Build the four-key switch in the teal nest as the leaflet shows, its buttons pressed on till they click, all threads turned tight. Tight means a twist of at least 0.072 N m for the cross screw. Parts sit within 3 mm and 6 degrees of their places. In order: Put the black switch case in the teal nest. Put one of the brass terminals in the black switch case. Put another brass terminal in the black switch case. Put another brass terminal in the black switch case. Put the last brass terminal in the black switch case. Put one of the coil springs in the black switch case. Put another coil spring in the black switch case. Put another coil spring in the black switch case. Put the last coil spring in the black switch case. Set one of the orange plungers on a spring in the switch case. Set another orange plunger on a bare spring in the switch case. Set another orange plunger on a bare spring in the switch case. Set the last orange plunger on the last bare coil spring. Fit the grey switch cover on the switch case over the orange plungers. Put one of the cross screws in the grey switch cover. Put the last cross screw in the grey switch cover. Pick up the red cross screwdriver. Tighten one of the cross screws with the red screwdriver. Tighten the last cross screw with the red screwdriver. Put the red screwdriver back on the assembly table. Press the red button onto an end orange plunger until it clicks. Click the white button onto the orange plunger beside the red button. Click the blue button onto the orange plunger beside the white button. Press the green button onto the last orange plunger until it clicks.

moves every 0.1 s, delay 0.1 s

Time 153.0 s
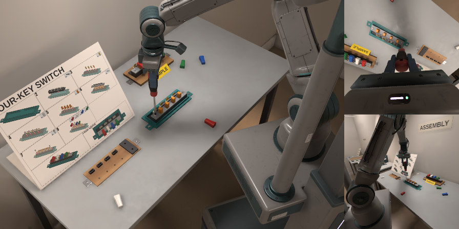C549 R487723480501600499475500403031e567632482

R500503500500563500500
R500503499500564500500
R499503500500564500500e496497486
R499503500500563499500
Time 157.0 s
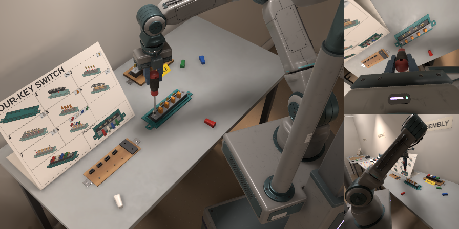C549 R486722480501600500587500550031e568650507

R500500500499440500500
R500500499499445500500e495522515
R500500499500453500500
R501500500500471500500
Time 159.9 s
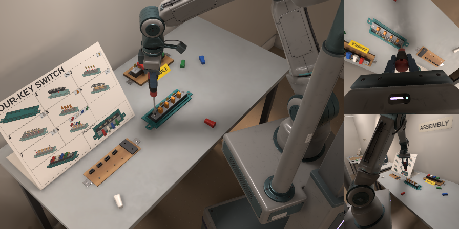C549 R486724480500600499481499402031e568633484

R500503500500562499500
R500503500500563499500
R500503500500563499500
R500503500500563500500
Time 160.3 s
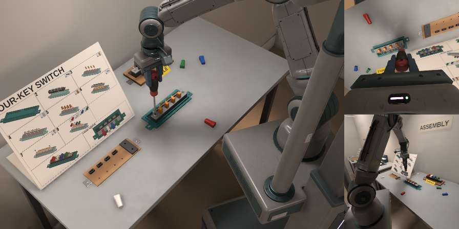C549 R486724480501600499413500451031e566630476

R500503500500563500500e497497488
R500503500500563500500
R500503500500562499500
R500503500500562499500
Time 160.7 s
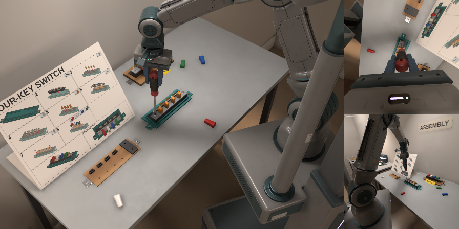C549 R486724480500600499406500535031e565628470

R500503500500563499500
R500503500500562500500
R500503500500557500500
R500502500500549500500
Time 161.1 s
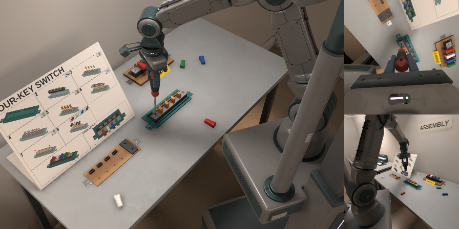C549 R486724480500600499466501594031e563627465

R500499500
R500496500499502500500
R501495500499477500500
R501497500500461500500
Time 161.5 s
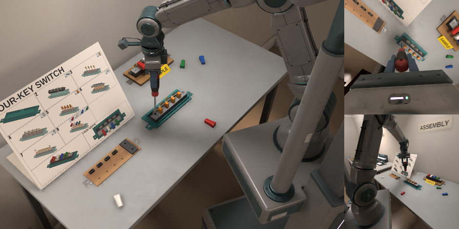C549 R486723480500600499491501600031e563627462

R501499500500449500500e503502512
R500500500500443500500
R500500500500440500500
R501500499500439500500
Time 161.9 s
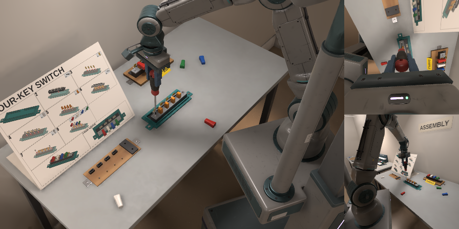C549 R486723480501600499427501568031e564628466

R501500500500439500500
R501500501499440500500
R501500501499440500500e504504517
R501500500500439500500
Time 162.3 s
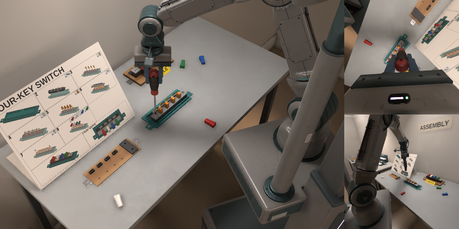C549 R486723480501600499401501489031e565628471

R501499500500439500500
R500499500500439500500
R500500501500439500500e503507520
R501500501500439500500
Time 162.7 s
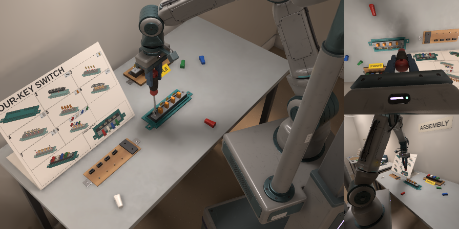C549 R486722480501600499444500417031e567630477

R501500501499439500500
R500500500499439500500
R500500500500439500500e502512522
R500500500500439500500
